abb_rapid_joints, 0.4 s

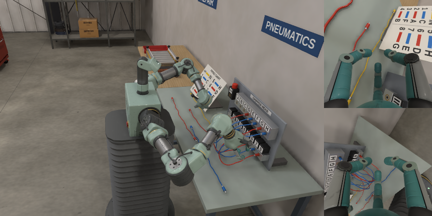R joints 144 85 -117 124 -124 95 10, 451 -432 328, 61 0 -79, -79 0 -61, 32, tips 0 -24 146, 21 12 147, -20 12 147. L joints 108 23 -130 106 119 -125 19, 516 299 156, 20 75 -63, 17 61 77, 32, tips 0 24 147, 21 -12 147, -21 -12 146. Torso joints 402. Base. Camera -137 -1227 1112, 19 83 -52, 98 -20 4
T_ROB_R: MoveAbsJ [143.8,85.0,-117.4,123.6,-124.0,95.2,10.0], vmax, fine, tool0;
T_ROB_R: g_MoveTo 31.7;
T_ROB_R: Set_thumb [0.0,-23.9,146.4];
T_ROB_R: Set_index [20.8,12.2,146.8];
T_ROB_R: Set_middle [-20.5,11.7,146.6];
T_ROB_L: MoveAbsJ [107.8,23.2,-129.7,106.4,118.9,-124.9,18.9], vmax, fine, tool0;
T_ROB_L: g_MoveTo 32.1;
T_ROB_L: Set_thumb [0.0,24.0,146.6];
T_ROB_L: Set_index [20.7,-12.0,146.7];
T_ROB_L: Set_middle [-20.9,-12.1,146.4];
Set_torso [402.0];
Set_base [0.0,0.0,0.0];

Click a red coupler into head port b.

T_ROB_R: MoveAbsJ [143.9,85.0,-117.4,123.5,-123.9,95.2,9.9], vmax, fine, tool0;
T_ROB_R: g_MoveTo 31.3;
T_ROB_R: Set_thumb [0.0,-24.3,147.1];
T_ROB_R: Set_index [20.6,12.0,146.7];
T_ROB_R: Set_middle [-20.3,11.6,146.6];
T_ROB_L: MoveAbsJ [98.9,33.9,-129.4,99.6,115.2,-126.1,21.1], vmax, fine, tool0;
T_ROB_L: g_MoveTo 32.4;
T_ROB_L: Set_thumb [0.0,23.3,146.6];
T_ROB_L: Set_index [20.6,-11.8,146.1];
T_ROB_L: Set_middle [-20.2,-11.6,146.3];
Set_base [0.2,0.0,0.0];
